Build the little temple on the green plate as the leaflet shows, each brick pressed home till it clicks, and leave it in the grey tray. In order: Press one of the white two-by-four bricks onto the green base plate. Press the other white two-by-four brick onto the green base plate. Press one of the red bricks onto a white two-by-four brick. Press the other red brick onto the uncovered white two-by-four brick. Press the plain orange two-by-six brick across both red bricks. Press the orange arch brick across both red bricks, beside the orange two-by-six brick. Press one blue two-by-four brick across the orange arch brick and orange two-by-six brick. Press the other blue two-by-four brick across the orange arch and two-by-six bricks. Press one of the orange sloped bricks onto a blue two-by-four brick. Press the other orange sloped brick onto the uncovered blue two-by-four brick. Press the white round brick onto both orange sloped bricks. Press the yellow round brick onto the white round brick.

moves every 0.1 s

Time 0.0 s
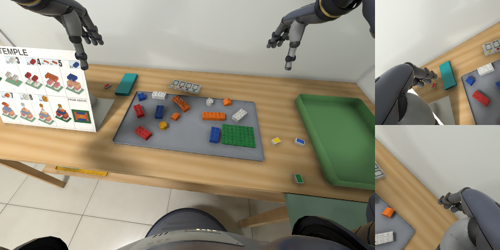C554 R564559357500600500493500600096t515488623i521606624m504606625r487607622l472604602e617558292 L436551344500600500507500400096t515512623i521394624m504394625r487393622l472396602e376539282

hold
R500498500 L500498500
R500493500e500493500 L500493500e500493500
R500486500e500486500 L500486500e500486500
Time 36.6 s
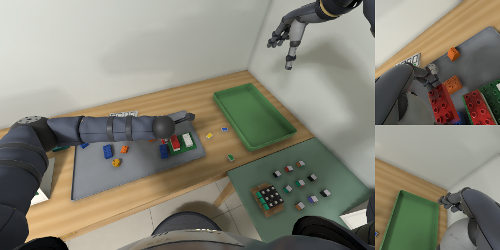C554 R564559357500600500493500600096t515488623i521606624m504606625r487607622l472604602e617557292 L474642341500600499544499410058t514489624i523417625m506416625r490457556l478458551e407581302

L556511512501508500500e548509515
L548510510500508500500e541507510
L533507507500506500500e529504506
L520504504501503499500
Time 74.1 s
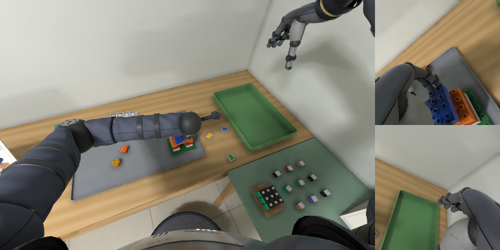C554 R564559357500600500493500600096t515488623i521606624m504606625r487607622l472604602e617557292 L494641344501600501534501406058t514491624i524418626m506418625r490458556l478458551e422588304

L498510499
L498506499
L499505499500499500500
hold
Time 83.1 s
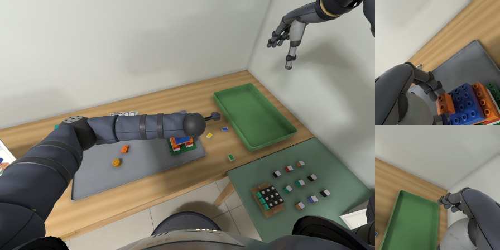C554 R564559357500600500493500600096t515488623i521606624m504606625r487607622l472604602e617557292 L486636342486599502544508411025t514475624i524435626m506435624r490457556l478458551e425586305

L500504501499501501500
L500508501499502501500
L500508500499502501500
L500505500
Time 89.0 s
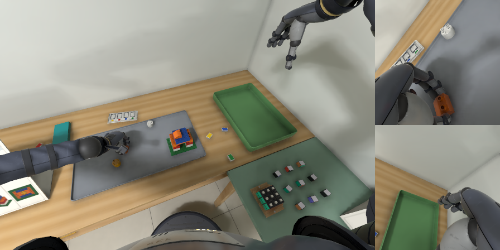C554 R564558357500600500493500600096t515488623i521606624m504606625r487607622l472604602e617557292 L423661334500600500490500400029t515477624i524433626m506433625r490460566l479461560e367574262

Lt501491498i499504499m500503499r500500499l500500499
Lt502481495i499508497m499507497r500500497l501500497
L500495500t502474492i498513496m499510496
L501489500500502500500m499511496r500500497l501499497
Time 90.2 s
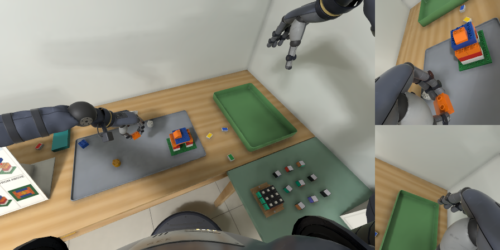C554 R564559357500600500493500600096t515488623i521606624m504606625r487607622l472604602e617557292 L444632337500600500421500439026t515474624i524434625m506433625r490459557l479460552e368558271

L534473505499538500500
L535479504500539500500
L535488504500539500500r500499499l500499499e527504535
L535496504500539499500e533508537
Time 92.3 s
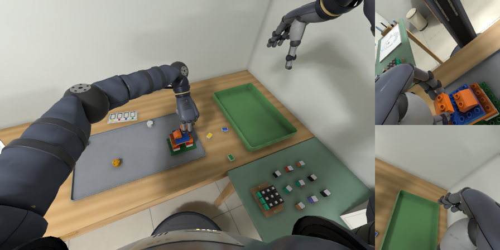C554 R564559357500600500493500600096t515488623i521606624m504606625r487607622l472604602e617557292 L494632344500600501467499595026t515474624i524434625m506433625r490458556l478458551e437567314

L500516500497498498500
L498516500
L497510499
L497506499
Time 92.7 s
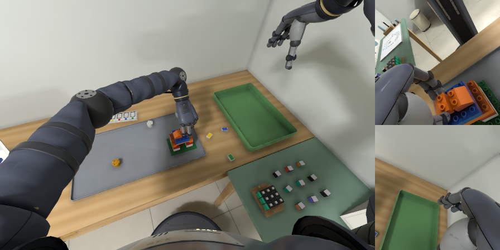C554 R564559357500600500493500600096t515488623i521606624m504606625r487607622l472604602e617557292 L493638343502600498466503594026t515474624i524434625m506433625r490458556l478458551e438571313

L498504499
L499503500
hold
hold
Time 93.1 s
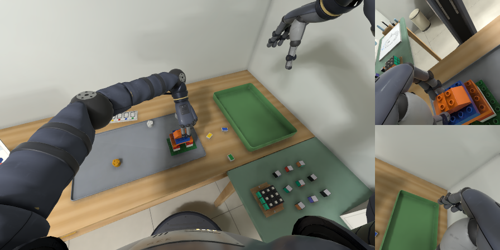C554 R564558357500600500493500600096t515488623i521606624m504606625r487607622l472604602e617557292 L493639344502600498466503594026t515474624i524434625m506433624r490458556l478458551e438572313

L500502500t503474492i498514496m499512495r500499500
L500504500t503473491i498515496m499513495
L500507500
L500509500
L500511501
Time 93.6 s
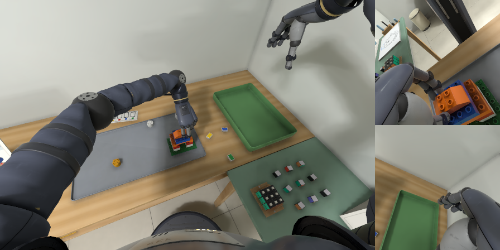C554 R564558357500600500493500600096t515488623i521606624m504606625r487607622l472604602e617557293 L493640344502600498466503594026t515474624i524434625m506433624r490457556l478458551e439572313

L500511501e504502499
L500511500
hold
hold
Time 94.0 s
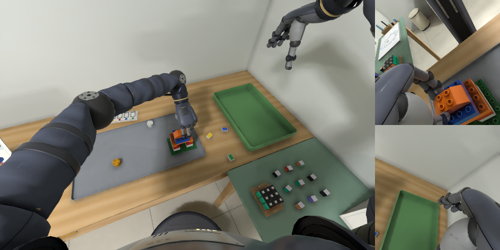C554 R564558357500600500493500600096t515488623i521606624m504606625r487607622l472604602e617557293 L493641344502600498466502594025t515474624i524434625m506434624r490457556l478458551e439572313

L500508501t501485496i499507498m500506498
L500505500t500501500i500501500m500501500
L500503500t500502500i500499500m500499500
L500500501t500502500i500497500m500497500
L500499501t500503500i500496500m500496500
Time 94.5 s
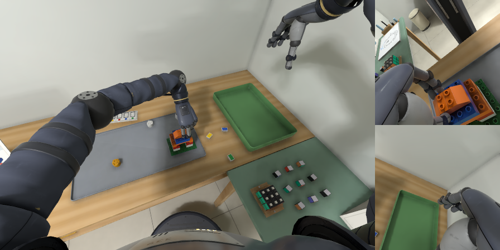C554 R564559357500600500493500600096t515488623i521606624m504606625r487607622l472604602e617557292 L493640344502600498466502594030t515477624i524432625m506431624r490457556l478458551e439572313

L500497500t500508500i500491500m500492500r500501502l500501501
L500493499t500510501i500489500m500490501r500500504l501503503
L498488500500498500500r500501503l500501504
L493480504500493500500r500502506l500501503
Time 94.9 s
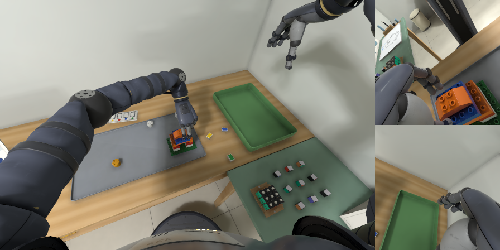C554 R564558357500600500493500600096t515488623i521606624m504606625r487607622l472604602e617557292 L492637344502600498465502594050t515486624i524420625m506421625r490458559l478460554e437570313

L486474509500487500500m500498500l500499504
L477477514500478500500r500499503l501501504e465487498
L469483518501470500500r500500502l501501504e456489495
L463492521501465500500r500500502e452494490
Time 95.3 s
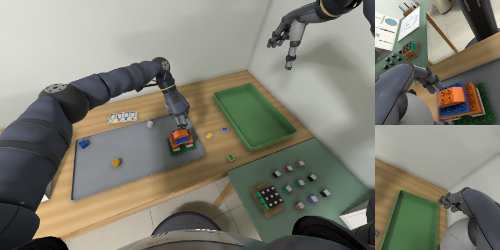C554 R564559357500600500493500600096t515488623i521606624m504606625r487607622l472604602e617557292 L483628349501600499437501578053t515487625i524419625m506419625r490459564l479461559e422565312

L461500523500462500500e454499486
L460510524500461500500r500501501e459502485
L461519524500461501500
L461529524500461501500
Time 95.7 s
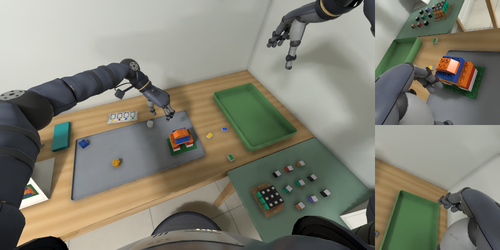C554 R564559357500600500493500600096t515488623i521606624m504606625r487607622l472604602e617557292 L466632360501600500405501530053t515488625i524419625m506419625r490460566l479461560e405566305

L462536523500462500500
L465538521501466500500
L470534518501471501500e489512490
L479525513500479501500e495507494
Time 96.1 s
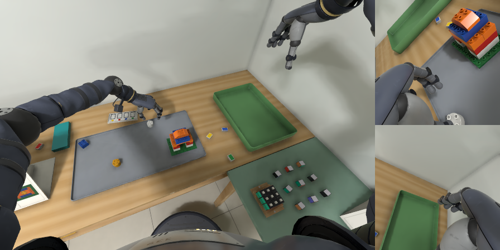C554 R564558357500600500493500600096t515488623i521606624m504606625r487607622l472604602e617557292 L451647369500600500402500479053t515488625i524419625m506419625r490460566l479461560e397572299

L487515508500487500500e498505497
L495507503501494500500
hold
L500500500
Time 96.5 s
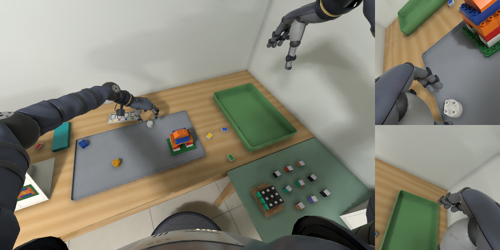C554 R564559357500600500493500600096t515488623i521606624m504606625r487607622l472604602e617557292 L447651371500600500406500466053t515488625i524419625m506419625r490460566l479461560e396574298

hold
L501502500t500496500i500504500m500504500
L502511499t500495500i500505500m500505500
L501520499t500495500i500505500m500505500
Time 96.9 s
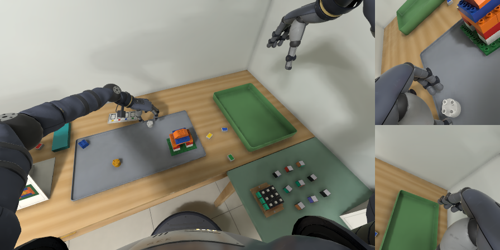C554 R564559357500600500493500600096t515488623i521606624m504606625r487607622l472604602e617557292 L448654371500600500406500467046t515484625i524423625m506423625r490460566l479461560e397575298

L501521500499500501500t500496500i500505500m500505500
L500517500t500496500i500505500m500505500
L500510500500500500500t500496500i500505500m500505500
L500506500t500495500i500505500m500505500
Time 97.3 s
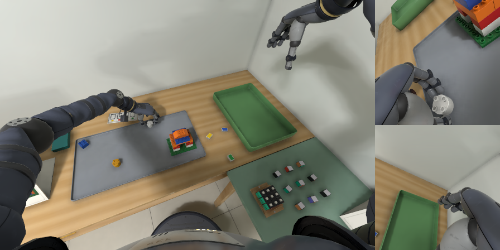C554 R564559357500600500493500600096t515488623i521606624m504606625r487607622l472604602e617557292 L447661371500600500406499467035t515479625i524430625m506429625r490460566l479461560e400580299

Lt500495500i500505500m500505500
Lt500495500i500505500m500505500
Lt500495500i500506500m500505500
Lt500498500i500501500m500501500
Lt500489497i499505498m500504498r500500499l500500499
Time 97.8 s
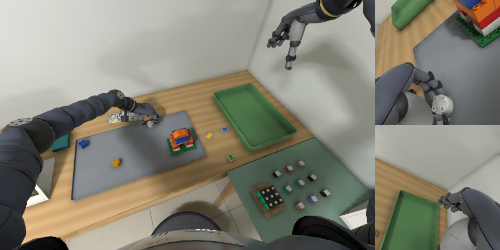C554 R564559357500600500493500600096t515488623i521606624m504606625r487607622l472604602e617557292 L448661371500600500406500467027t515476625i524434626m506434626r490460566l479461560e401580299

L499500499t501479494i498509497m499508496r500500497l500500497
Lt502473491i498513496m499512495l501500497
L500499500t503475491r500500497
L501493500t503475492i498514496m500513496r500500497l501499497
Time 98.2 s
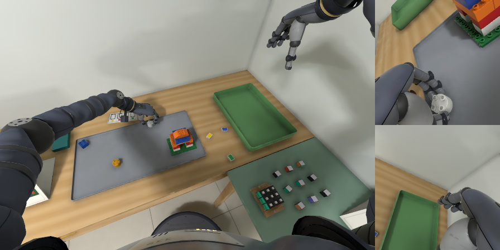C554 R564559357500600500493500600096t515488623i521606624m504606625r487607622l472604602e617557292 L448661371500600500406499467024t515473624i524434625m506434625r490460562l479461556e400580299

L503484499m500513495r500500497
L510470493500497500500r500500497l500500498e483476498
L519459486500493500500r500500497l500500498e478465498
L530456479500489500500
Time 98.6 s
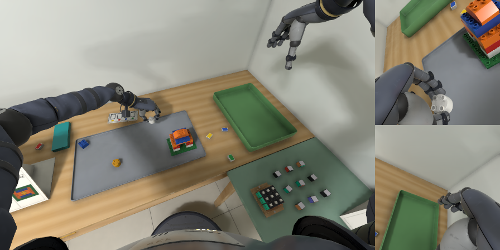C554 R564559357500600500493500600096t515488623i521606624m504606625r487607622l472604602e617557292 L454647367499600500408499460024t515473624i524435625m506435625r491460559l479460553e394571298

L538458473500486500500
L540464472500486499500r499499499l500499499e500450507
L538474474499487499500e509452509
L536481475499488499500e511470508
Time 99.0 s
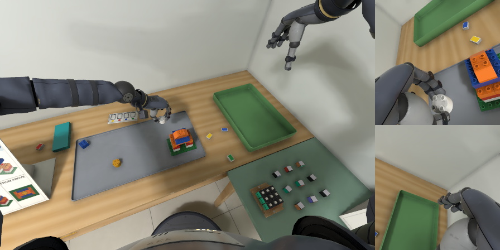C554 R564559357500600500493500600096t515488623i521606624m504606625r487607622l472604602e617558292 L470634356499600500418500443024t515473624i524435625m506435625r490460557l479459552e393551300

L535486475499487500500r500499499l500499499e509494506
L538493473499486500500e510512507
Re499500501 L539500474500485499500e515518510
L531506480500488499500r500498499
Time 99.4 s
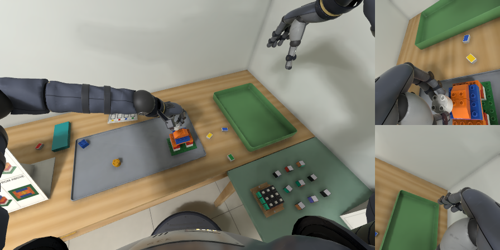C554 R564559357500600500493500600096t515488623i521606624m504606625r487607622l472604602e617557292 L487631344500600500431500428024t515473624i524435625m506435625r490459557l478458551e398552303

L519507489500493499500
L508505495500497500500
L502502499
hold
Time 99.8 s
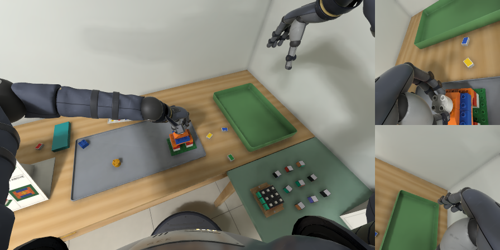C554 R564559357500600500493500600096t515488623i521606624m504606625r487607622l472604602e617557292 L490633342500600500434500425024t515473624i524435625m506435625r490457556l478458551e401556305

hold
hold
hold
L499500500
hold
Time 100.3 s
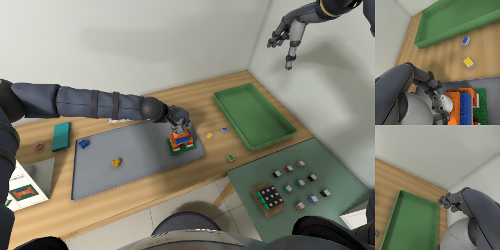C554 R564559357500600500493500600096t515488623i521606624m504606625r487607622l472604602e617557292 L490633343500600500434500425024t515473624i524435625m506435625r490457556l478458551e401556305

L499500499
hold
hold
L500501500
L499503501500499499500
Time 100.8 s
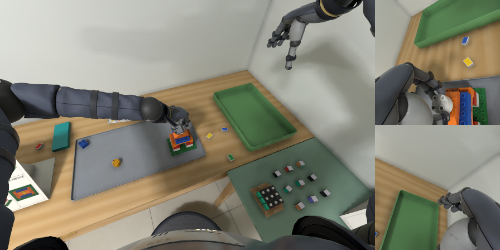C554 R564559357500600500493500600096t515488623i521606624m504606625r487607622l472604602e617557292 L490633342500600500434500425024t515473624i524435625m506435625r490457556l478458551e400556304

L499505501501499498500
L499505500
L500504500
hold
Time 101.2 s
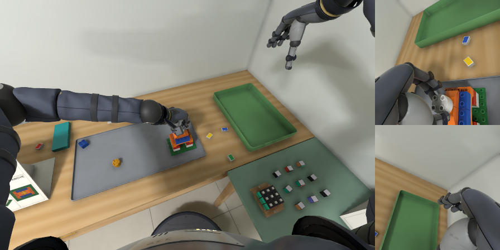C554 R564559357500600500493500600096t515488623i521606624m504606625r487607622l472604602e617557292 L489635343502600501435502424024t515473624i524435625m506435625r490457556l478458551e400558304

L500501500
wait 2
L500503500t503472490i497516495m500513495
L500504500t503471489m500514494
L500507500
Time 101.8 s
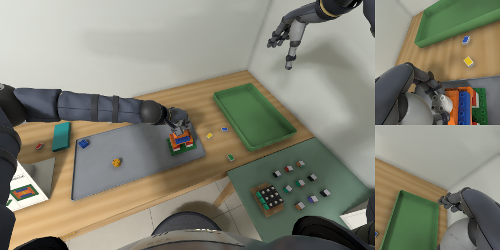C554 R564559357500600500493500600096t515488623i521606624m504606625r487607622l472604602e617557293 L489635343502600501435502424023t515473624i524435625m506435625r490457556l478458551e400558304

L500510500
L500511500
L500511500499500500500
hold
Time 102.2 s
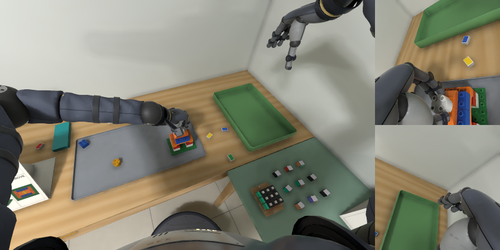C554 R564559357500600500493500600096t515488623i521606624m504606625r487607622l472604602e617557293 L490636344502600501435503424023t515474624i524436625m506435624r490457556l478458551e400560305

hold
L499511499
L499511499
Lt502477493i499511496m499510496
L499508499t501492498i500504499m500503499
L499505499t500501500i500499500m500499500
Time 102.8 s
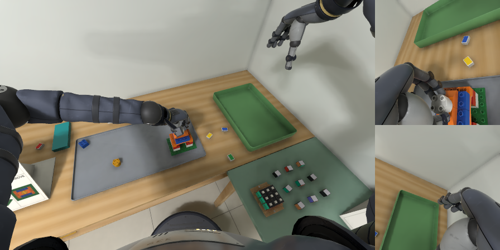C554 R564559357500600500493500600096t515488623i521606624m504606625r487607622l472604602e617557293 L490636343502600501435502424025t515475624i524435625m506435624r490457556l478458551e400559304

L500503499t500502500i499498500m501498500
L500500499t500503500i499497500m500497500
L500497499t500504500i500496500m500496500
L500495500t500511500i500487500m500488500r500500503l500501501
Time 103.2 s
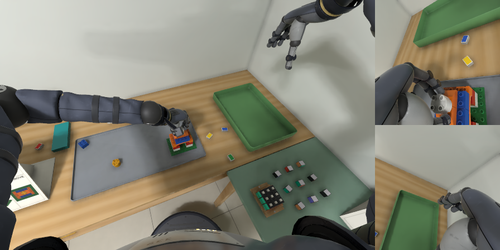C554 R564559357500600500493500600096t515488623i521606624m504606625r487607622l472604602e617557292 L489636343502600500435501424034t514479624i524430625m506430625r490457556l478458551e400559304

L499490500i500487500m500488500r500501504l501502505
L498484499500499500500i500491500r500502507l500501504
L490472496500496500500m500497501l500501503e490481495
L478463492500492500500r500500503l500500502e479475488
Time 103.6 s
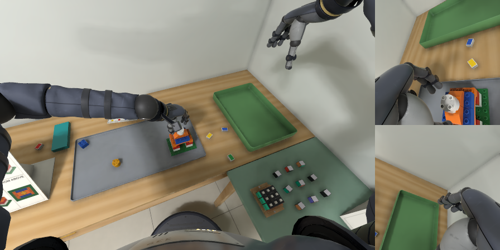C554 R564559357500600500493500600096t515488623i521606624m504606625r487607622l472604602e617557292 L486626341502600501438502421053t514488624i524419625m507419625r490459563l478460556e397554302

L463465487500486500500t501500500r500500502e469479478
L451474482500481501500r500500502l500500502e462488470
L442489479499478501500e461497464
L438502479499476500500r500501501l500500502e461503459
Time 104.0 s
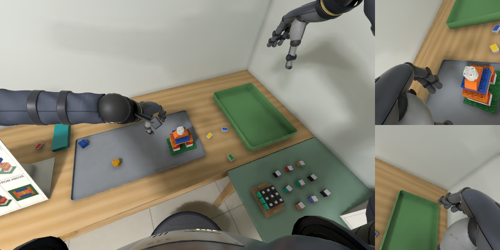C554 R564558357500600500493500600096t515488623i521606624m504606625r487607622l472604602e617557292 L464618334501600501464502407053t515488624i524419625m507419626r490459565l478460558e382549290

L437519478499476500500r500501501l501500501
L437533477499476501500l501500501
L437545477499475501500
L439552478500476501500e480519460
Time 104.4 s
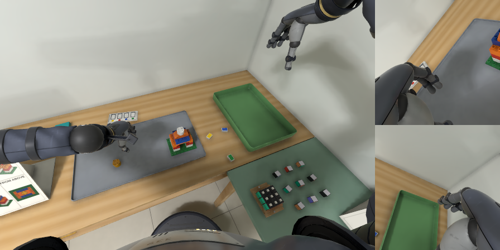C554 R564559357500600500493500600096t515488623i521606624m504606625r487607622l472604602e617557292 L437634324501600501500501400053t515488624i524419625m507419626r490460566l479461559e367557270

L444552480500479501500
L452544483499482501500
L466531488499487501500
L480519493500492501500
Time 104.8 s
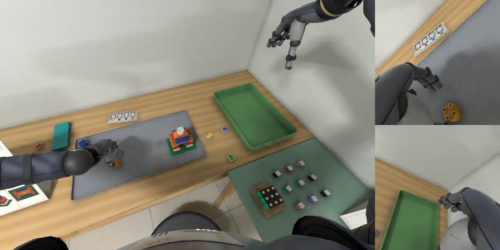C554 R564559357500600500493500600096t515488623i521606624m504606625r487607622l472604602e617557292 L419650318500600500524500403053t515488624i524419625m507419626r490460566l479460559e363562258

L491509497500496500500
hold
hold
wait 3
L501500500
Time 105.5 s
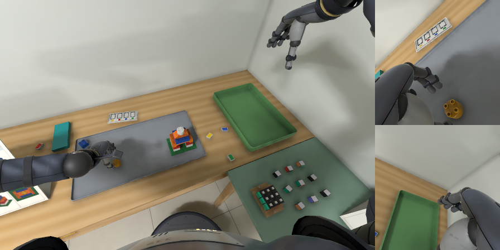C554 R564559357500600500493500600096t515488623i521606624m504606625r487607622l472604602e617557292 L417651317500600500526500403053t515488624i524419625m507419626r490460566l479460559e363563257

hold
hold
hold
L501510499500499501500t500494501i500505500m500505500
L501520499
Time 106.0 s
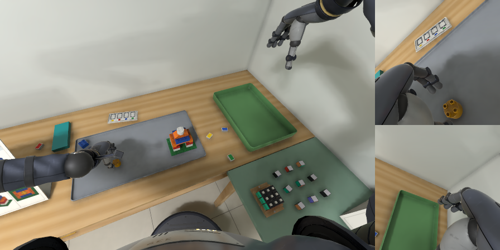C554 R564559357500600500493500600096t515488623i521606624m504606625r487607622l472604602e617557292 L418653317500600500526500404051t515486624i524420625m507421626r490460566l479461559e363564258

L501521499t500495500i500505500m500505500
L500517500t500496500i500505500m500506500
L500510500t500496500i500505500m500506500
L500505500t500496500i500505500m500506500
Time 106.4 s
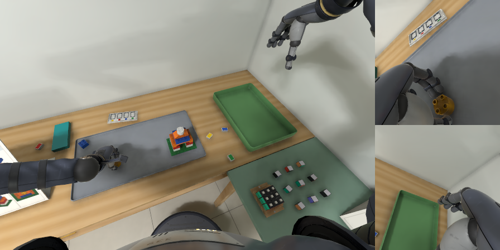C554 R564559357500600500493500600096t515488623i521606624m504606625r487607622l472604602e617557292 L418660317499600500527500404037t515480625i524427625m506429626r490460566l479460559e365567261

L500502500t500495500i500505500m500506500
Lt500495500i500505500m500506500
Lt500495500i500505500m500506500
Lt499500500i500505500m500501500
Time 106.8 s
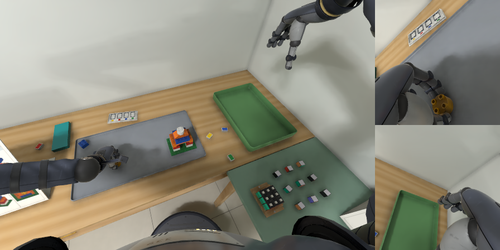C554 R564559357500600500493500600096t515488623i521606624m504606625r487607622l472604602e617557292 L418661317499600500527500404027t515476625i524433626m507434626r490460566l479460559e365568261

Li500503500m500500499
Lt500488497i499504498m500506497r500500499
Lt502478494i499507497m499511496r500500497l500500497
L500499500e500496503
